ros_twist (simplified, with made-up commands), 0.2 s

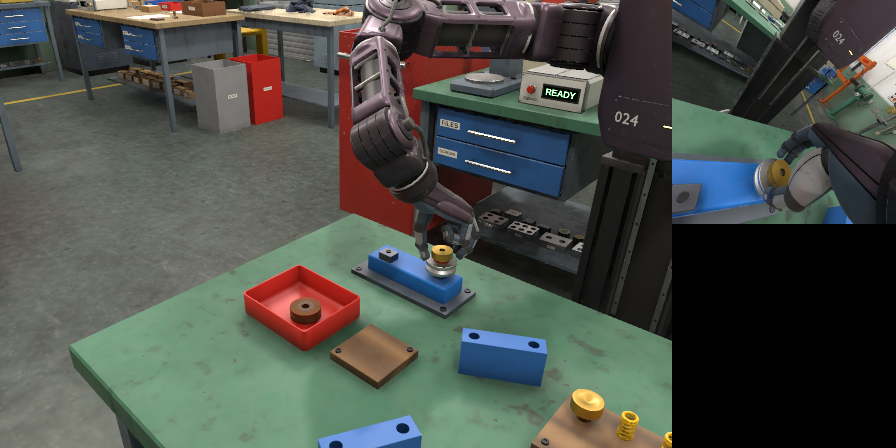R 418 -122 898, 0 1 -100, -88 48 1, 36, tips 12 15 104, 20 64 105, 5 64 106, -8 34 54, -18 33 48. Base. Camera 967 306 1284, -57 -69 -45, -77 64 -1

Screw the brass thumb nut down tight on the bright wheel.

twist: {linear: {x: 0.000, y: 0.002, z: 0.003}, angular: {x: 0.00, y: -0.02, z: 2.09}}
gripper: {position: 0.037}
thumb: {thumb_x: 0.000, thumb_y: 0.000, thumb_z: 0.000}
index: {index_x: 0.000, index_y: 0.000, index_z: 0.000}
middle: {middle_x: 0.000, middle_y: 0.000, middle_z: 0.000}
ring: {ring_x: 0.000, ring_y: 0.000, ring_z: 0.000}
little: {little_x: 0.002, little_y: 0.001, little_z: 0.012}
cmd_vel: {linear: {x: 0.000, y: 0.000}, angular: {z: 0.00}}
